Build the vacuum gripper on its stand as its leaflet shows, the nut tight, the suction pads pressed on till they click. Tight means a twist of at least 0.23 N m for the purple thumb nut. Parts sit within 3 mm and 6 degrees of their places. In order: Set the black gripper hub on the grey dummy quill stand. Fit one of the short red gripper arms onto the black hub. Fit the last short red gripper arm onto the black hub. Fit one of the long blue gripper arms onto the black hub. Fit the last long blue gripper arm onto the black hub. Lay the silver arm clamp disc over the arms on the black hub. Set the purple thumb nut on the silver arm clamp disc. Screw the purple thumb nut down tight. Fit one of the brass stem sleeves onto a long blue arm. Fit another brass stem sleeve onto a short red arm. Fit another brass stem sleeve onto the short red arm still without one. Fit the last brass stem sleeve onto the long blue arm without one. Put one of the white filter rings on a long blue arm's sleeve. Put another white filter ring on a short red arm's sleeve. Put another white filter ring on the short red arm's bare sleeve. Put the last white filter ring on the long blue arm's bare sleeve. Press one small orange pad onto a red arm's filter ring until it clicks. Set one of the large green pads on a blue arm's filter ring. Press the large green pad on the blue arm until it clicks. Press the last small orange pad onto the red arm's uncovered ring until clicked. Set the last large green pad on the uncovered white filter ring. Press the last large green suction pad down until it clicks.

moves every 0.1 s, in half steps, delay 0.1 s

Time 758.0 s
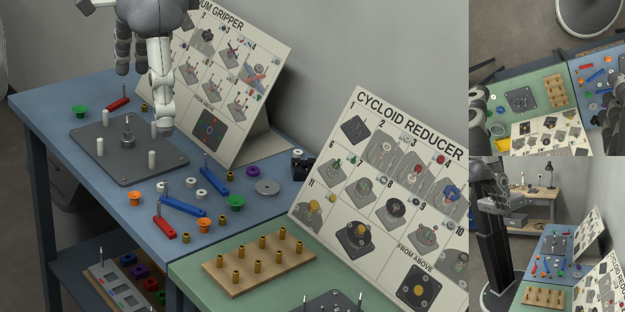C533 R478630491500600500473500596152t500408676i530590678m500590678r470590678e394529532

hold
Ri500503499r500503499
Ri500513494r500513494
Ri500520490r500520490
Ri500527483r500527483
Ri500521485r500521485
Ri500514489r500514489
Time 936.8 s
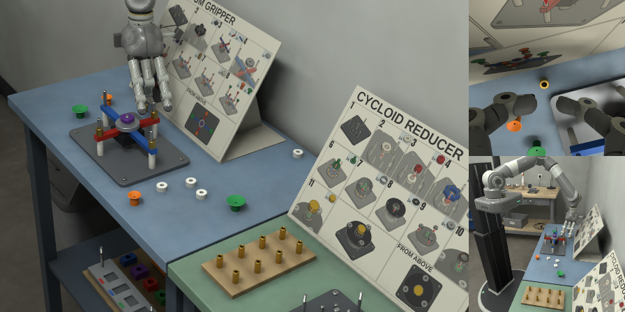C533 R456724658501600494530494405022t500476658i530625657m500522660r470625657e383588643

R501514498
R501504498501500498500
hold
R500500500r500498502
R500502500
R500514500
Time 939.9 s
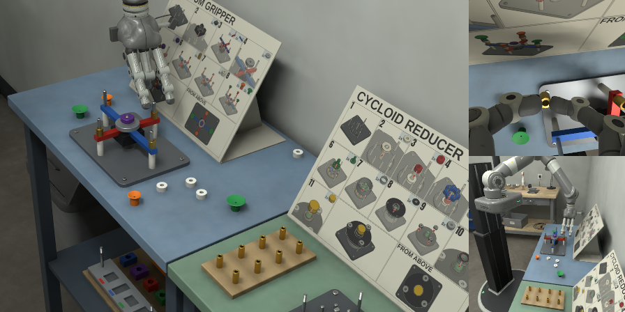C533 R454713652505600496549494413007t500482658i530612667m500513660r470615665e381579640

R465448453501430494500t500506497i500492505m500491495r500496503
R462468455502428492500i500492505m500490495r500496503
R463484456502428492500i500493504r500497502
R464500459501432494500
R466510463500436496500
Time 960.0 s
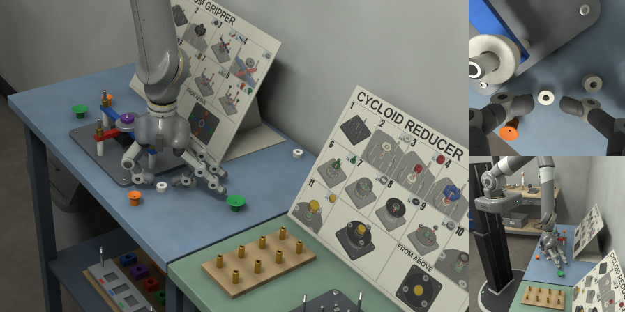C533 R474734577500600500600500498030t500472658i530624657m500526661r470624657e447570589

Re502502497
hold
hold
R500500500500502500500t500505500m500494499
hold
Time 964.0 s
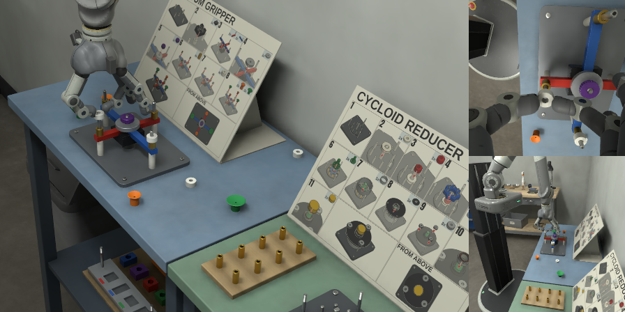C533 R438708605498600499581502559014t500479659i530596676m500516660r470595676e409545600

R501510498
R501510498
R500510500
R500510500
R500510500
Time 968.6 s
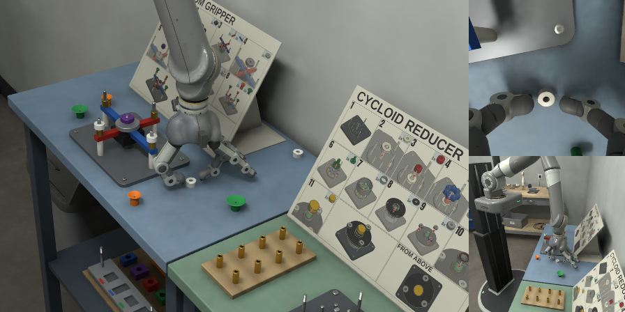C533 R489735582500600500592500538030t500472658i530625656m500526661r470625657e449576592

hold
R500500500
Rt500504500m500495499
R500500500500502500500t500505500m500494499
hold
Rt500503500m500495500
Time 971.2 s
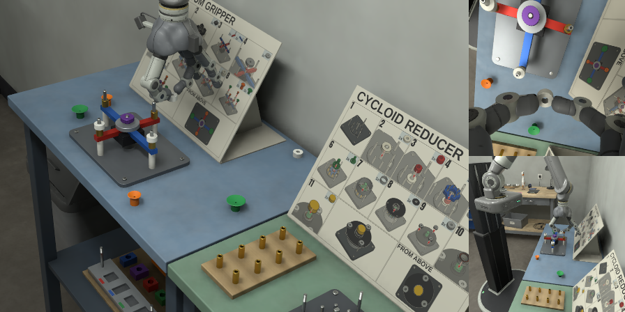C533 R476694605500600499562501578014t500478658i530604671m500516660r470607670e418547596

R469508558499464502500t500511494i500497502
R469520558499464502500i500497502m500483490r500495502
R468530556500466500500t500512494i500497502m500482490r500496502
R472542549500470500500t500512493i500496502m500481489r500496502e502524534
R479548539500476500500t500513493r500496502
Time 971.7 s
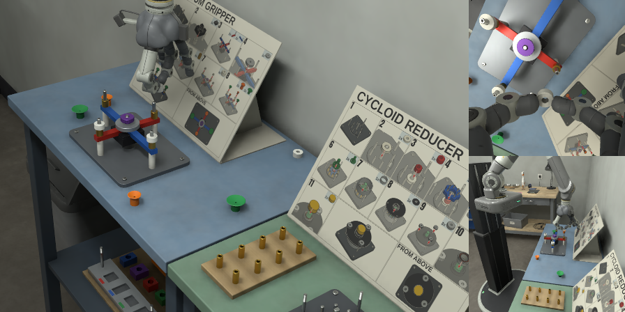C533 R468699621499600498533502594014t500478659i530600674m500516660r470600674e415548601

R486542522500486500500i500497501r500496502
R495530509
R499514502i500498501r500498501
hold
R501500498500498500500
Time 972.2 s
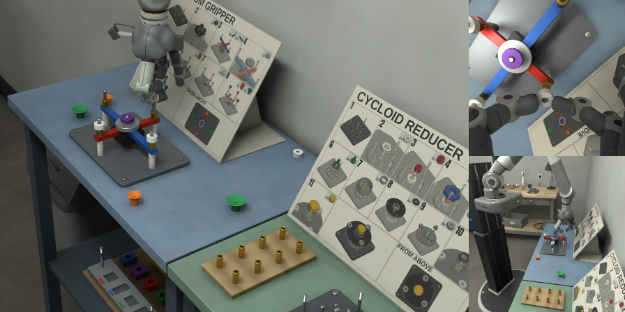C533 R466707625499600498524502597014t500478659i530596676m500516660r470596676e417554607

hold
hold
hold
R499500502
R499502502
hold
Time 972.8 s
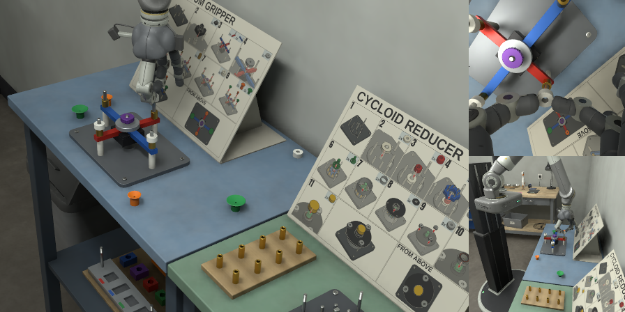C533 R466707626499600498523503597014t500478659i530595676m500516660r470596676e417554607

R502502501
R502506501
R500510500
R500510500
R500510500
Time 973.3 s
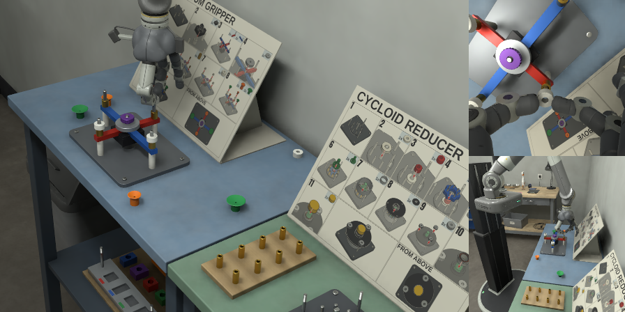C533 R466709626499600497523503597014t500478659i530595676m500516660r470596676e418555608

R500510500
R500510500
R500510500
R500510500
R500510500
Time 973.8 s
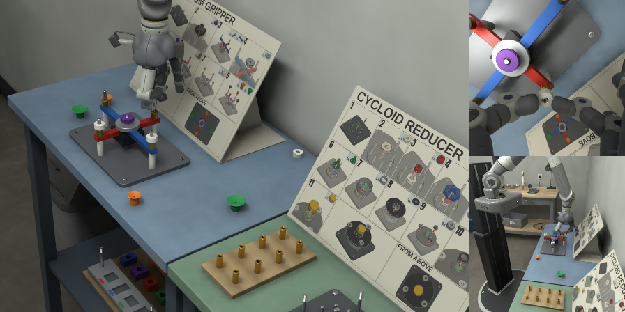C533 R466712626499600497523503597014t500478659i530595676m500516660r470596676e420557608

R500510500
R500510500
R500510500
hold
hold
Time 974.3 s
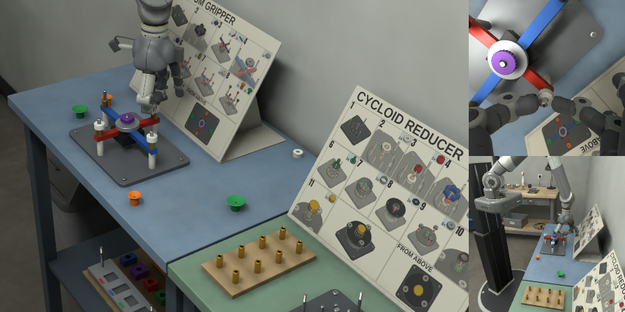C533 R466715626499600497523503597014t500478659i530595676m500516660r470595676e421559609

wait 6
Rt500508495m500488494
R500498500t500501499m500498499
Rt500499500m500501500
R501496498t500497500m500503500
R502482497t500496500m500504500
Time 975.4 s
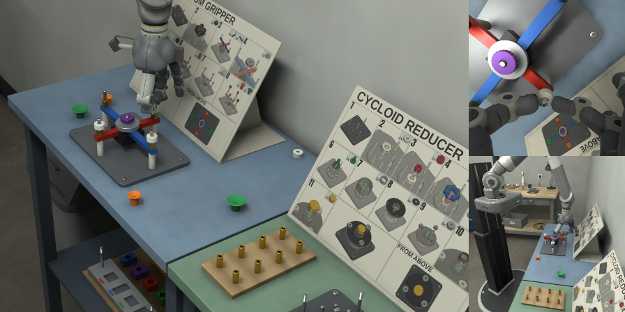C533 R466714626499600498523503597014t500478659i530595676m500516660r470595676e421559609

R507468493501496498500t500492500i500508496m500509500r500508496
R523464474500484496500t500495500i500517491r500517491
R542466455499474495500i500519489r500522486
R554474442497468493500t500500499i500516489r500516489
R563480435497466493500i500512491r500512490
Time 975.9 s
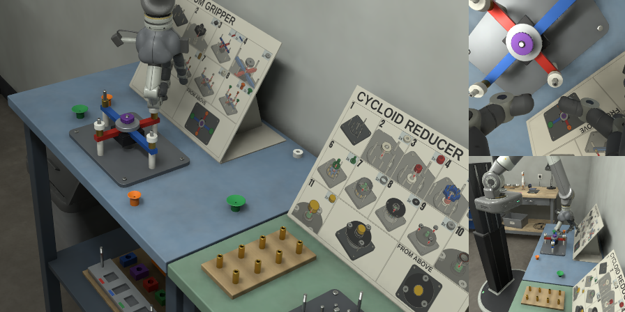C533 R471707620502600498512502599030t500472658i530610668m500525660r470611668e421554603

R566484435496466491500i500509492r500508494
R570486432496466491500i500506495
R573490430496466491500r500503498
R576492429497468489500i500504496
R579492431496470488500i500502498
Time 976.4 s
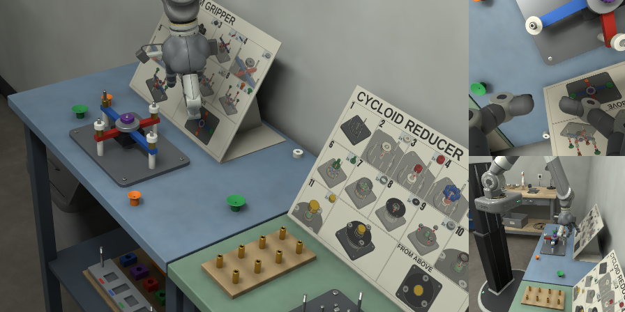C533 R489703602511599497480505598030t500472657i530622659m500526660r470624657e429551590

R581492432496472488500i500502498e532508456
R582496435497476489500i500504497e535514458
R587500438496480488500e538518457
R592504446496484488500i500502498e540526466
R593510459496488488500
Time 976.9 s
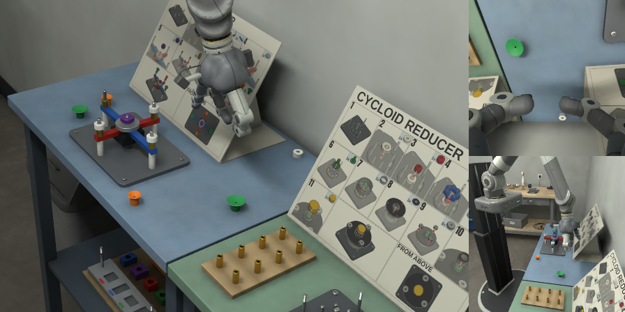C533 R512701583522598497456512589030t500472657i530624657m500526660r470624658e439554577

R595520478494494487500
R595528502493502489500
R587536534
R573540561498502499500
R554540580502496504500
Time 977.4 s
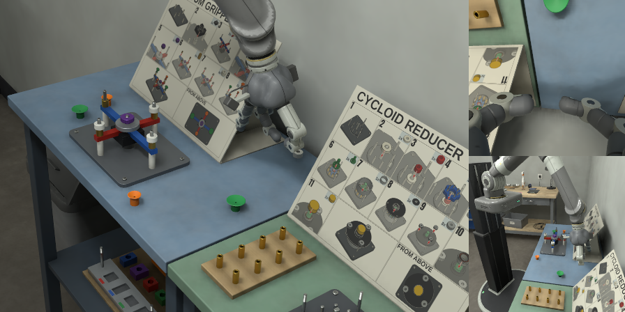C533 R538707580530595494453520586030t500472657i530625656m500526660r470624658e451569578

R537538593508490510500
R523538596511484513500
R517538595511480516500
R512536584511480516500
R506532567511484513500
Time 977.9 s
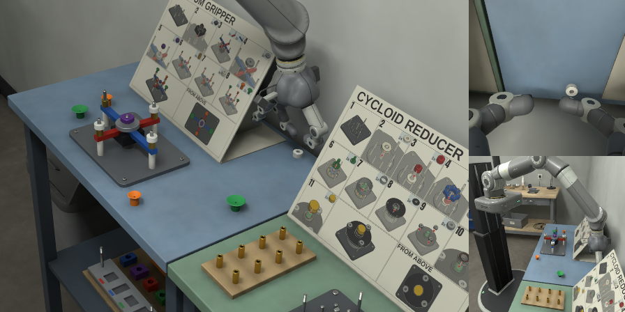C533 R548717602521598501445511582030t500472657i530625656m500526660r470624658e460590582

R502526543509490508500
R502520524507494504500
R501512510
hold
hold
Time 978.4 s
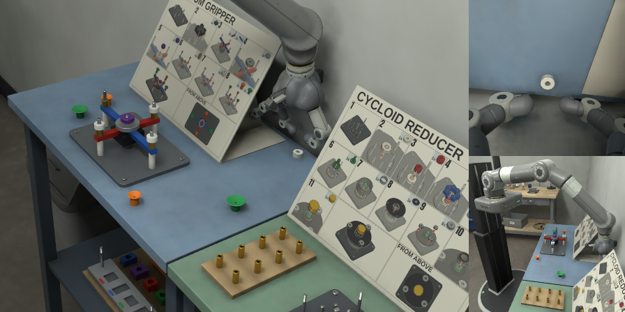C533 R549725616511599509435500576030t500472657i530625656m500526660r470624658e463603581

R500498500500500500500
hold
hold
R500514500
R499530502
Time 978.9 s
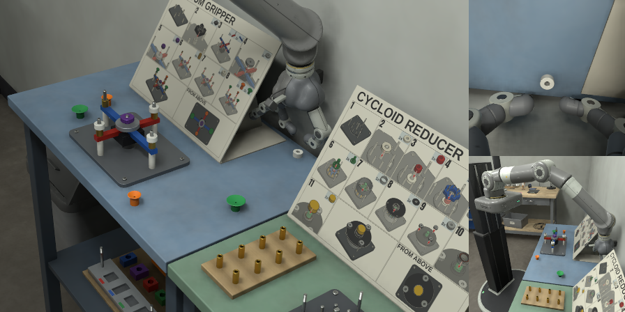C533 R549725616511599510435500576030t500472657i530625656m500526660r470624658e463603581

R499538502
R499538502
R500528500
R498520499
R500508500
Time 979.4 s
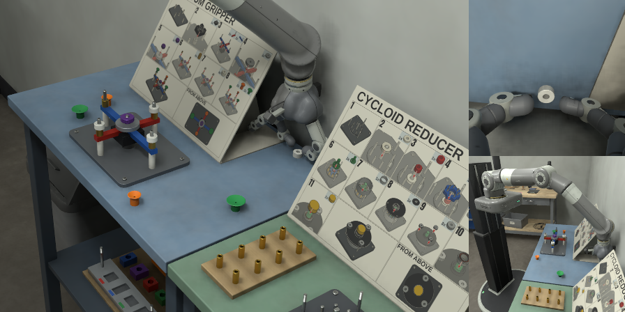C533 R549734616510599509435500576030t500472657i530625656m500526660r470624658e464610582

hold
hold
Rt500504501m500495500
R500500500500502500500t500505501
Rt500505500m500495500
Rt500504500m500495500
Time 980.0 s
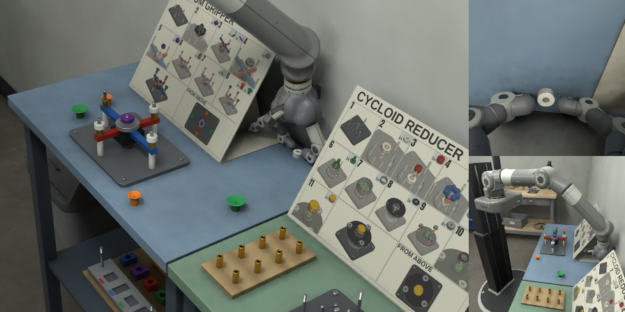C533 R549735616511599509436500577024t500474658i530625656m500522660r470624658e464611582

Rt500503500m500495500
Rt500503500m500495500
Rt500500499m500498500
Rt500502498i500497502m500495497r500499500
Ri500495505r500498502
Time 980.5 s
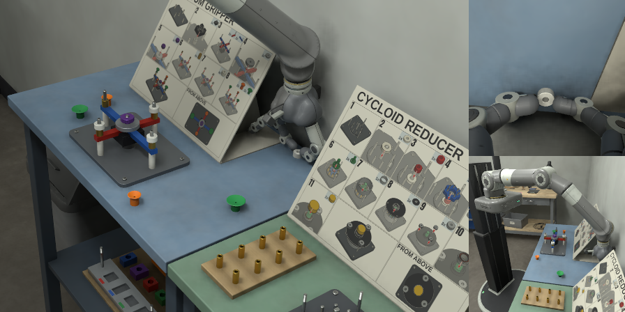C533 R549735616511599509436500577016t500478658i530625656m500517661r470624658e464611582

R501498498t500503499i500494505m500494498r500498502
R500478493i500494505m500495498e495478504
R499452486501504498500t500504498i500495504m500494498r500499501
R499432467501512494500t500505498i500495504m500493497r500498502
R498424442499518490500t500506497i500494504m500492496r500497503
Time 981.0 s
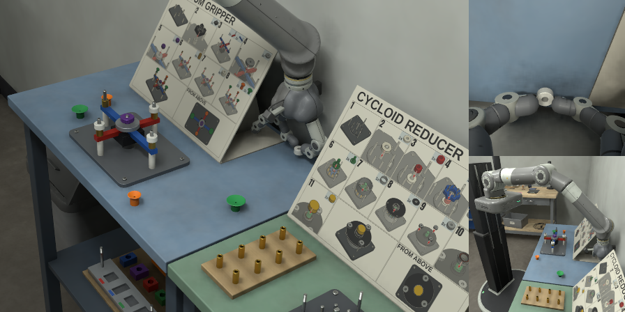C533 R549730615512599510437500577015t500478658i530617663m500516660r470620661e463605582

R497424428499522490500i500494504m500491496r500495504
R495426424499522490500t500507497i500494504r500495504
R492428425500520488500i500493504m500490495
R490426428500516488500t500508496m500489494
R481424435502506489500i500496502m500488494r500499501
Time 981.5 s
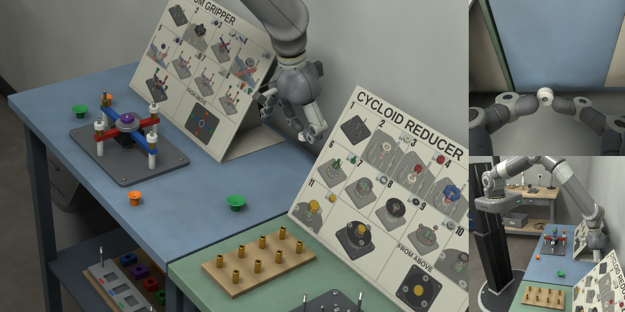C533 R548709596524597507453506588015t500478658i530608669m500516660r470614666e457579575

R471424447504496493500t500509495i500497502m500487493
R451436470507486497500i500496502m500486493r500498501
R430452495507478500500t500510495i500496502m500485492r500498501
R413472515507476504500r500498501
R405486529505480508500t500511494m500484491r500495503
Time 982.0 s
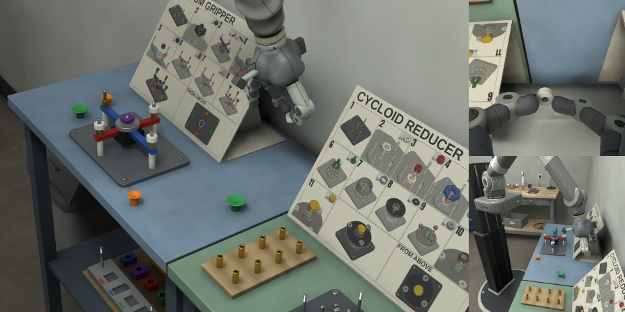C533 R537691585530595513448505585014t500478658i530602673m500516660r470611668e446558561

R404500535502486508500i500499501m500483491r500494503
R402506538502488508500t500512493i500498501m500483490r500494503e468470506
R402510541502490508500m500482490r500494503
R404512542500494507500i500497502r500493504
R407512544500496507500t500509495i500496502m500487493r500492504
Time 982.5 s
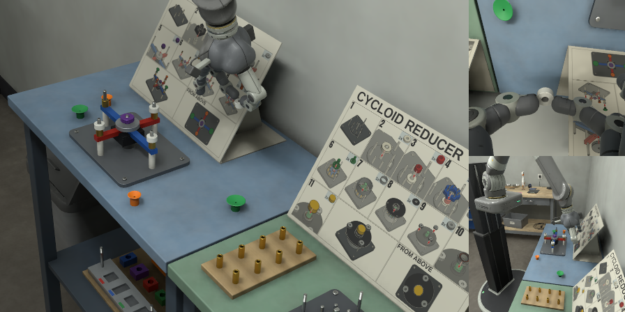C533 R510690594522596519436500577014t500478659i530599674m500516660r470603672e436548559

R408514547499496509500t500507496i500495502m500490495r500493503
R409514545498496508500
R408514547497498505500
R409514550497500505500
R410516551495500504500i500501500
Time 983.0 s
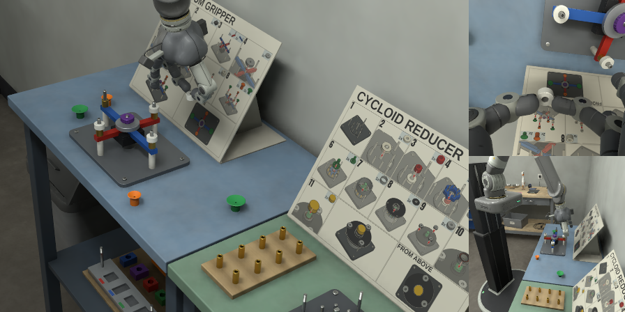C533 R484694607517597518434497575014t500478659i530594676m500516660r470595676e428543568

R412516552495500504500t500509496m500488494
R411516553495502504500t500510495m500486493
R412516552495504504500t500511494m500484491
R415516551493504503500t500513493m500481489
R417518552493504503500m500480488e451504569
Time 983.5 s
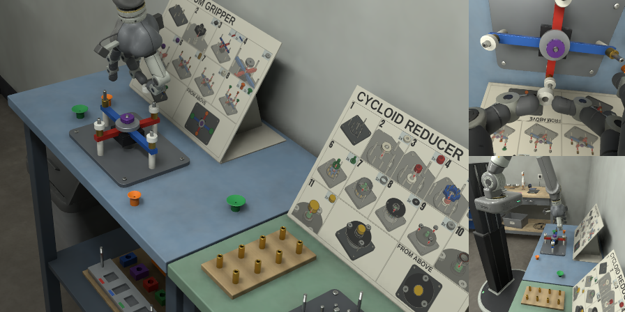C533 R460699621513598514436498577014t500478659i530595676m500516661r470594676e418541585

R416520554493506503500e451508564
R427522547495506501500t500513492e452512562
R440522541496506500500e456514557
R460520527496504500500e472514542
R478518513e486514527
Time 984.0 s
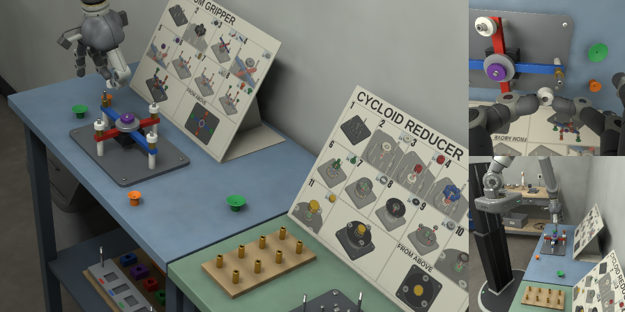C533 R439704635513599508440501580014t500478659i530595676m500516661r470594676e404544603

R492512505t500512493i500499500m500482490e496508514
R497504501t500508495i500498501m500487493r500499501e501502503
Rt500507496m500490495
hold
Ri500501500
